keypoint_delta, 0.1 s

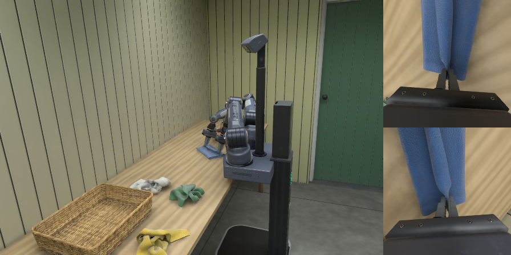R 79 770 2148, -34 93 -14, -86 -37 -35, 5. L 172 769 1980, -34 93 -14, 86 37 34, 6. Base. Camera 1612, -1 28 96, 100 5 0

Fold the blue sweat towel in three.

R503503501494499498501502502 L503505501501502500493498497 B500500500
